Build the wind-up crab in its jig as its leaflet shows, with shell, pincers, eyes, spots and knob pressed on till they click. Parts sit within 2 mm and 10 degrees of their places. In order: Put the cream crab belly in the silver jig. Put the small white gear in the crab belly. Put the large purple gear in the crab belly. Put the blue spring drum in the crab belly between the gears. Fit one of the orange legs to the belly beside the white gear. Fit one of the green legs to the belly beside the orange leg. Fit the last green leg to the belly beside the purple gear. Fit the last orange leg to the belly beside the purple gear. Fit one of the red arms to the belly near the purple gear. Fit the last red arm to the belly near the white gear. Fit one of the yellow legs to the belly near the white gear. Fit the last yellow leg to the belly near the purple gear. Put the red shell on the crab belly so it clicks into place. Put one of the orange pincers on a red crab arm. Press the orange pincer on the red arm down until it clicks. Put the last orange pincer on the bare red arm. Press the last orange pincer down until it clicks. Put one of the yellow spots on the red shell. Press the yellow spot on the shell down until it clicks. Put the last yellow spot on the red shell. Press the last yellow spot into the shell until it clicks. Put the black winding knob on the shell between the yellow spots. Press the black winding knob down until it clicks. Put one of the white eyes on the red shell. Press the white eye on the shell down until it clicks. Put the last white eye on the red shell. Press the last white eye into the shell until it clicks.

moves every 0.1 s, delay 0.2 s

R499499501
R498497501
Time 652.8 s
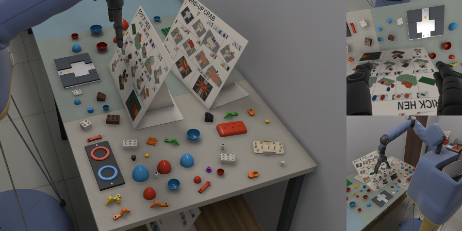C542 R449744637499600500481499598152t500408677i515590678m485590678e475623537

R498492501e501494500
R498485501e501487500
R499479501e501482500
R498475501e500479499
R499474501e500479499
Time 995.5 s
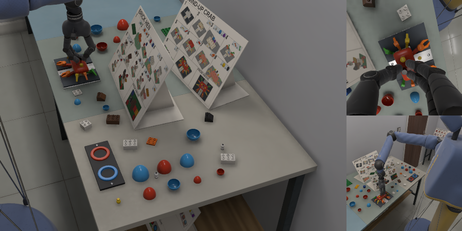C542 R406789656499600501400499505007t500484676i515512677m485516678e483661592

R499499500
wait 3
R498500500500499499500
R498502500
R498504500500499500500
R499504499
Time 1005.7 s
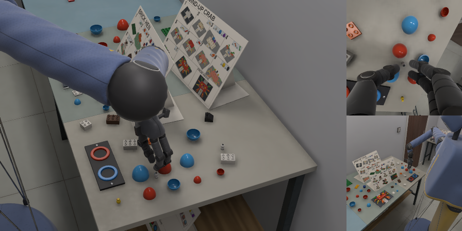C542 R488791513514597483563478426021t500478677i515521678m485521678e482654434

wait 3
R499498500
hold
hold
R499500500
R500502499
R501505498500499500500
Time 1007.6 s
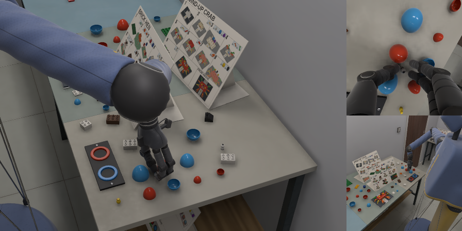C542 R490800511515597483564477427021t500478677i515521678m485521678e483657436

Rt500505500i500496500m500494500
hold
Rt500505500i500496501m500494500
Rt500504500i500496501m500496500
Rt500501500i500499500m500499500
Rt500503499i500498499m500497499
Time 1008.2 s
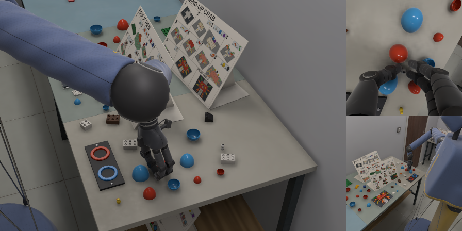C542 R490800511515597483564478427012t500483677i515518678m485516679e483657436

hold
Rm500497499
Rm500497499
Ri500499500
hold
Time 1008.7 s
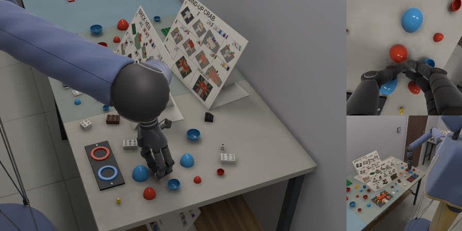C542 R490800511515597483564478427008t500485677i515515678m485514678e483657436

hold
R498496500
R498492501
R498487502
R495480506
R491474512500499500500
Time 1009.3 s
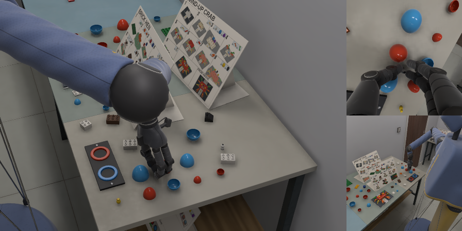C542 R490798512515597483564478427007t500485676i515514678m485514678e482657435

R486471520
R480471531499499500500
R475475541499498500500
R471479548500498501500e528494552
R467484552500498501500e531494560
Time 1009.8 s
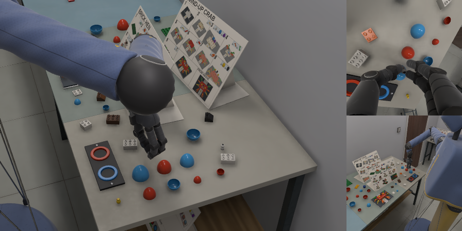C542 R482784523515598484566478428007t500485676i515514678m485514678e485655440

R466489553501498502500
R465493554501497502500e525498566
R466494554501497502500e520497572
R467495554501497502500e515500570
R467497552500497502500e511502570
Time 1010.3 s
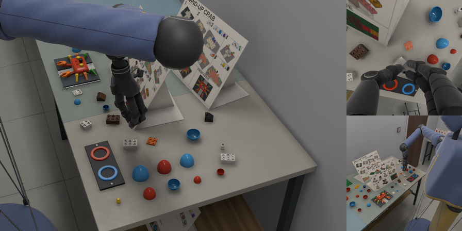C542 R465778552514598486570480431007t500485676i515514678m485514678e501653476

R468498550500497502500e506501568
R468498550500497502500
R468498551500497502500
R467497554501497502500
R467496555501497502500e490501563
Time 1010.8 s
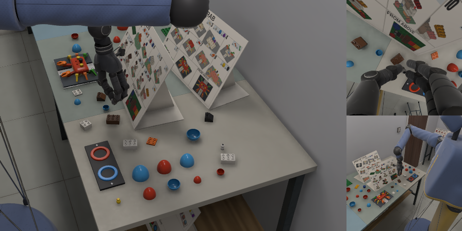C542 R447777581512598487574482435007t500485676i515514678m485514678e507653519

R467497555500497502500e486500564
R466497555500496501500e484502561
R466498554500496501500e481503558
R466500554500496500500
R466501555499496499500
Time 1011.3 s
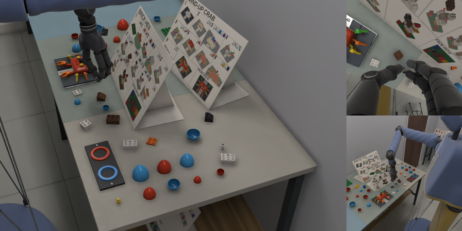C542 R429776612510599487579484440007t500485676i515514678m485514678e500654558

R466503554498496498500
R468505553498496497500e463504560
R468507550499496497500e458495560
R472508544499497497500e457478555
R476508538499498497500e456467550
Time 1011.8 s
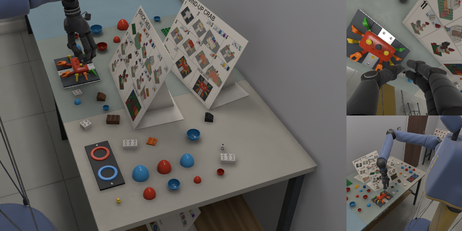C542 R412779643514598483582479447007t500485676i515514678m485514678e481656595

R480511530e458469541
R485510522e466477529
R491508515501500500500e479486517
R495507508e487494510
R497503504
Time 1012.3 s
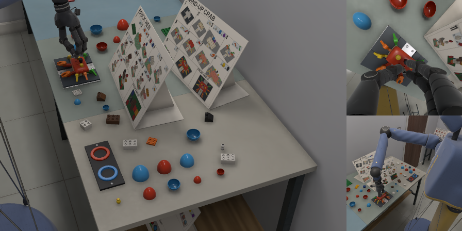C542 R401785660518597482583475450007t500485676i515514678m485514678e457642621

R498501501
hold
hold
hold
hold
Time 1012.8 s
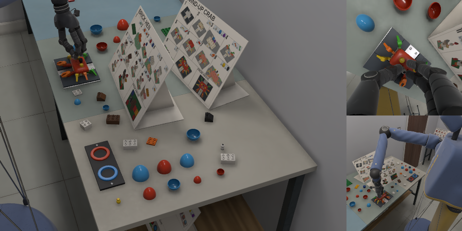C542 R400787662518597482583475449007t500485676i515514678m485514678e454640624

R499499500
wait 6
R498500499
hold
R499499500
hold
hold
R499501499
R500502498
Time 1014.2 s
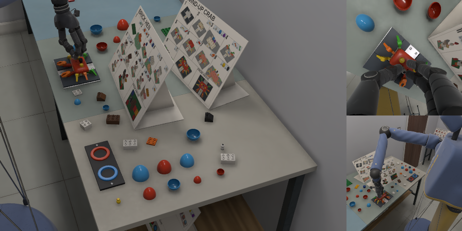C542 R400787662518597482583476449007t500485676i515514678m485514678e454640624

R500504498500499499500
R500504498
R499503499
R499502500
hold
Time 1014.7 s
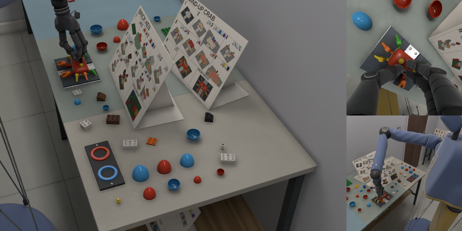C542 R401789661519597483583475450007t500485676i515514678m485514678e454641624

hold
hold
Rt500501500m500498499
Rm500499500
Rt500499500i500501500m500501500
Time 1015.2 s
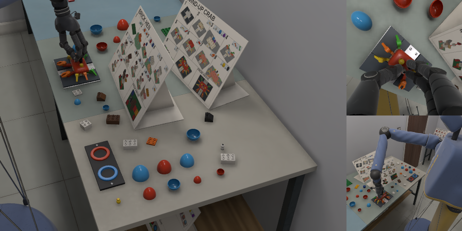C542 R401790661519597483583475450007t500485676i515514678m485514678e454642624

Rt500498500i500503500m500503500
Rt500497500m500504500
Rm500503500
hold
hold
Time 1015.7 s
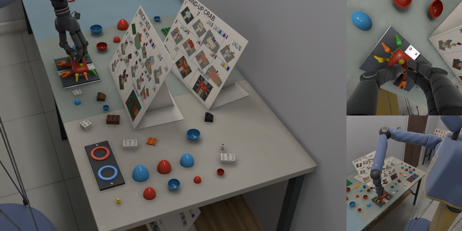C542 R401790661519597483583475450012t500482677i515516678m485517679e454642624

hold
R498497500
R499496500501500501500
R499493499504500504500
R500491499507500507500
R501492498509500510500t500499500
R501493498510500511500i500501501
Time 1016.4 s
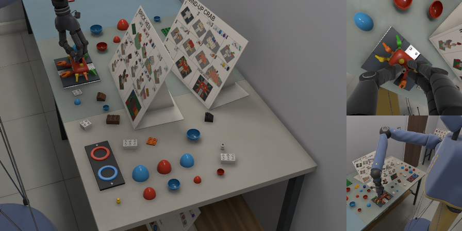C542 R401788661516598485584479449014t500481677i515517678m485518679e457641621

R500494499508500509500
R499495500504500505500i500501500
R498497500502500502500
hold
hold
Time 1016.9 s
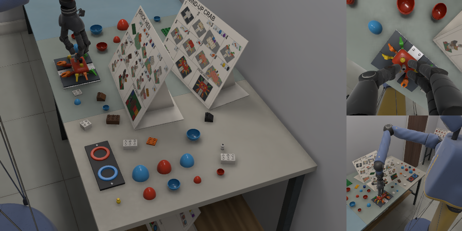C542 R401785661501600499585499448015t500480677i515518679m485518679e472641607

hold
hold
R500499499
R501500498
R503500495
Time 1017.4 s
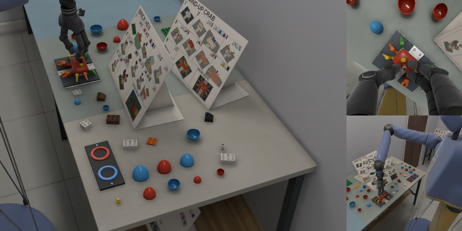C542 R401785661500600500585500448015t500480677i515518678m485518679e473641606

R505499491
R507499489500500501500
R505500491
R502501495
R500501499
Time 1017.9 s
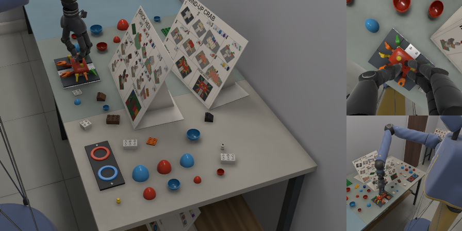C542 R404785657500600500585501448015t500480677i515518678m485518679e477641601

R499501500
R498503500
R498506500
R499508500
R499510499
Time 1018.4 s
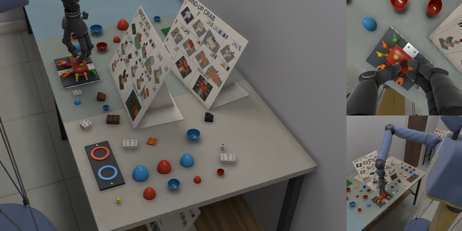C542 R404786657499600500585501448015t500481676i515518678m485518679e477642601

R499511499
R499513499t500497502
R500513499t500495503
R501513498
Rt500492505
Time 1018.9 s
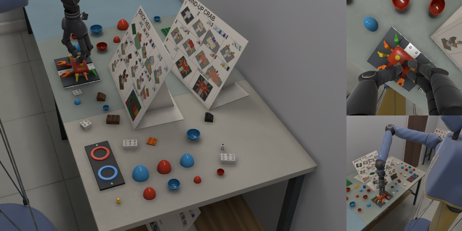C542 R404787657498600501585502448011t500485674i515518678m485518679e477643600

R501510497t500491506
R503496496t500490506e496492504
R504482497t500490506
R496482503t500496502
R490488509t500503498
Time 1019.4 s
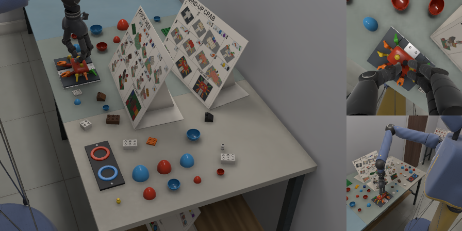C542 R405786656498600501585502448016t500479677i515518678m485518679e478641600

R488496511t500505497
R490498510
R494498506t500502499
hold
hold
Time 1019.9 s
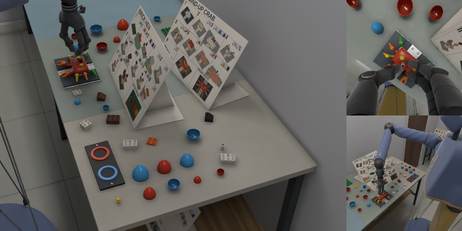C542 R401781661499600500585500448016t500480677i515518678m485518679e474638604

hold
hold
R498498500t500497500i500503500m500503500
R498497500
R500494499t500498500i500502500
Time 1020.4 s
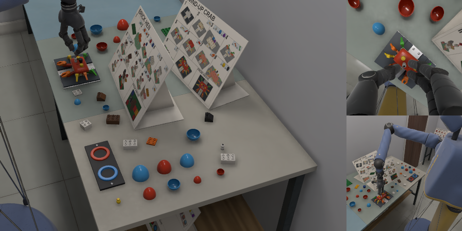C542 R401781661499600500585501448016t500480677i515518678m485518679e474638604

R502492496
R506491491
R511491485500501500500
R518491476500504500500
R524492468500507500500e523493466
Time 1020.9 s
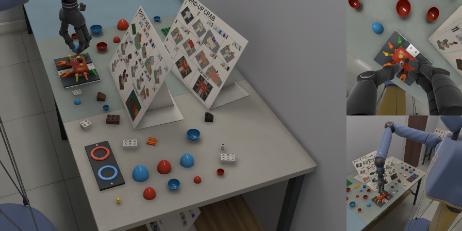C542 R404777657499600500585501447021t500478677i515521678m485521679e477635599

R529492461500512500500e529494455
R533491455501517501500e533497443
R535491451501521502500e534498434
R535491450501524502500e532499428
R534491450502527501500e528501425
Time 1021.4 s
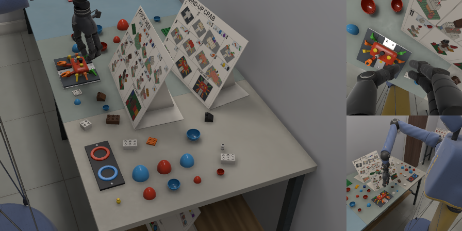C542 R421772635498600502568503427021t500478677i515521678m485521679e493631572

R532491451502527501500e521501427
R531491451501526501500e517500425
R530491451501526500500e513502424
R527491452502526500500e508503423
R526492453502525500500e503504424
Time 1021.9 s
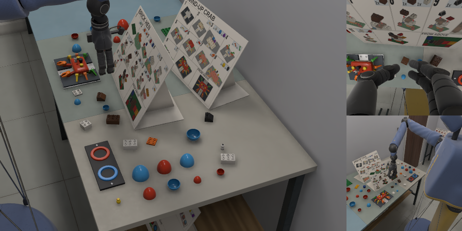C542 R439768610498600507528508404021t500478677i515521678m485521679e503631538

R527493454502524500500e498505423
R528493454502525499500
R528494454501525499500
R531495455501525499500
R533497456502526499500e480512426
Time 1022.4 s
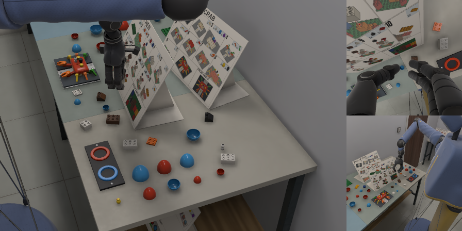C542 R457764581503599512474513404021t500478677i515521678m485521679e503634485

R537499457502527498500
R542501458501528498500
R546505462501528498500
R550507467501529497500
R552510473501528497500
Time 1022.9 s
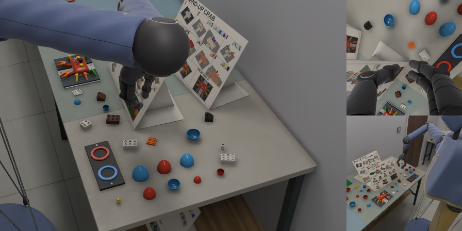C542 R477765559510599513433516427021t500478677i515521678m485521679e493641453

R554513478500527496500
R556516482500524496500
R556518487500520497500
R555519490500515498500
R553520493500510498500e507497514
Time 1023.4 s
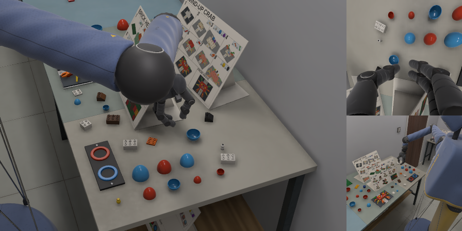C542 R507773545519598507407520469021t500478677i515521678m485521679e485648439

R548521496500506498500e509495517
R544519498e509499516
R534518499e507507512
R526516500e506511509
R517512501e503511507
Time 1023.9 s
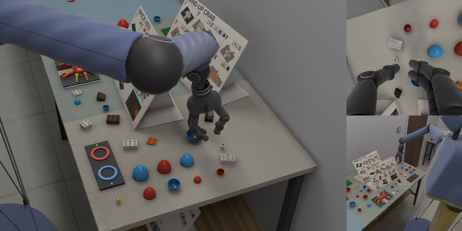C542 R537786541521598503404521482021t500478677i515521678m485521679e490648448

R509508501e502508505
R503505501e502506501
R501501502501500499500e500505501
hold
hold
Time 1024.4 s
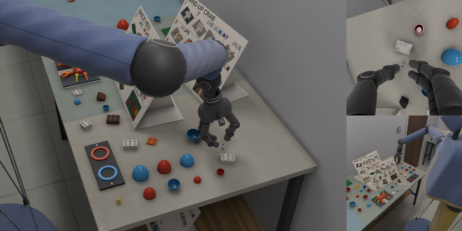C542 R542791541522598504404522482021t500478677i515521678m485521679e491652450

hold
R498499500
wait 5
R499497500
hold
hold
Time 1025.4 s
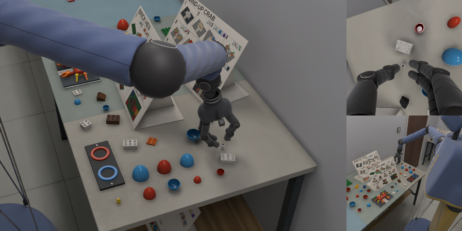C542 R543792541522597504404522482021t500478677i515521678m485521679e491652449

hold
R499500501
R501502501
R502505501
R503508501
R502510500
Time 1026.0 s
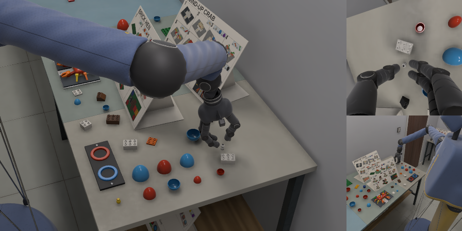C542 R543793541522597504404522482021t500478677i515521678m485521679e491652450

R501510500
R500509500
R499508500
R499505500
R498502500
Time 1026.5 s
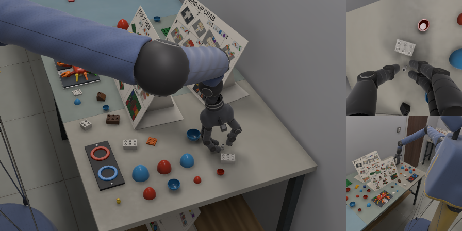C542 R545798542522598504404522482021t500478677i515521678m485521679e493654453

R498500500
hold
hold
R498498499t500505500i500496500m500494500
Ri500495500
Rt500505500i500495500m500494499
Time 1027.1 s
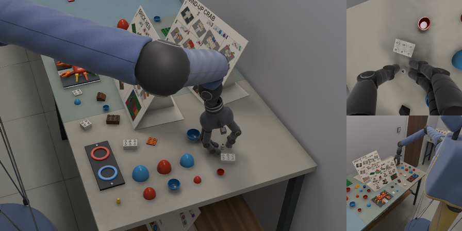C542 R545801542522597504404522482020t500478677i515521678m485521679e493655454

R499499499t500502500i500499500m500498499
Rt500502499i500499499m500497499
Rt500502500i500497500m500498500
Rt500502500i500498500m500499500
Ri500499500
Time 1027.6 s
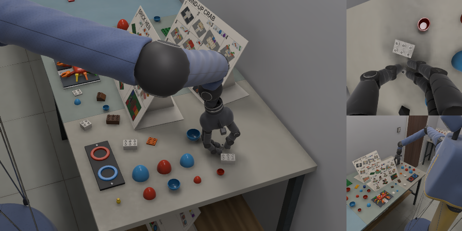C542 R545801541522597504404522482009t500484676i515515678m485514678e493655453

Rt500503499i500499499m500498499
Ri500499500
hold
hold
hold
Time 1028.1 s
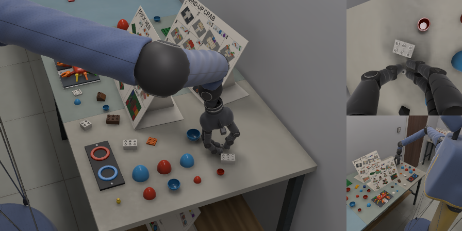C542 R545801541522597504404522482007t500485677i515513678m485514678e493655453

R498496500
R498494500
R497489500
R494484501
R487476502
R479470502
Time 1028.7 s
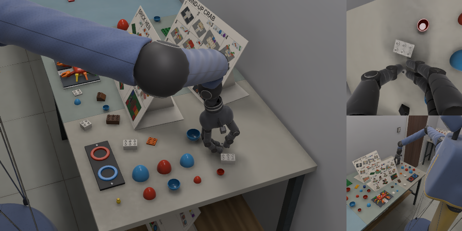C542 R544799541522597504404522482006t500485677i515513678m485514678e492654452

R468467504
R457467506
R449469508e495494492
R444472510
R441476513499499500500
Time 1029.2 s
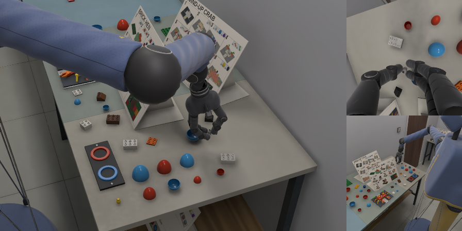C542 R530783543522597505404523482006t500485677i515513678m485514678e488652444

R439480514
R439482517500500501500
R439486521501500502500e512494522
R440489526502500502500e516492531
R442492531502500503500e519494540
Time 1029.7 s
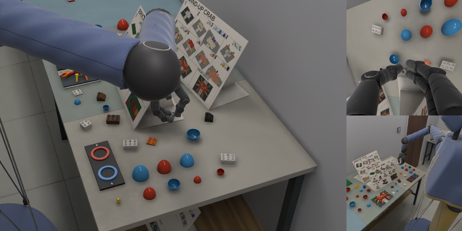C542 R498771550523597505405524482006t500485677i515513678m485514678e489650446

R446495535502500504500e521495549
R448498540503500504500e521494557
R451500543503500504500
R454500544502501504500
R458499544501500504500e512497569
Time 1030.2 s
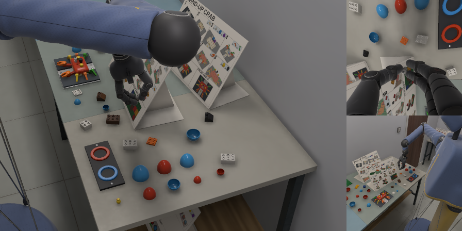C542 R468767568519598510404520483006t500485677i515513678m485514678e500646473

R460500543
R462500543500500503500
R462500543500500503500e499501566
R463500544500499502500e495500567
R463501544499499502500e491502567
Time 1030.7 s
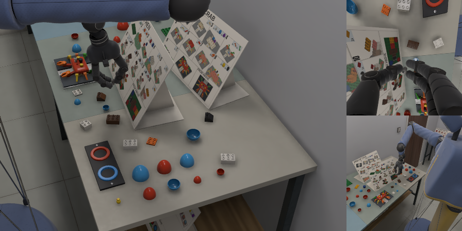C542 R445768593514598511403515484006t500485677i515513678m485514678e507644516

R464502544499499501500e488507564
R465505542499499500500e485515561
R468507541499499498500
R470510539498498497500
R470512539498498496500
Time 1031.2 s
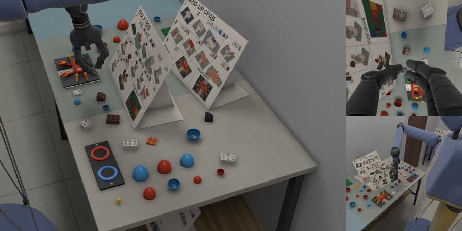C542 R425770617511599509402513482006t500485677i515513678m485514678e500646557

R471515538498498495500
R473517538498499495500e466511556
R474519536498499495500e467509551
R478519530e469499542
R484516523e473484534
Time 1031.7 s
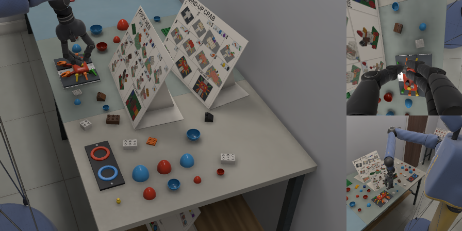C542 R410778639519598504404519478006t500485677i515513678m485514678e483652593

R490511516e481483522
R494507509e489490512
R496504504e494492508
R498500503e496491506
R498500502500500500500
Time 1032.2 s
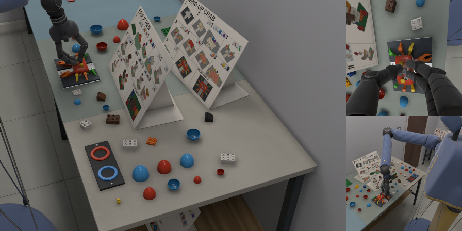C542 R403787651522598503405522478006t500485677i515513678m485514678e468648611

hold
hold
hold
hold
hold
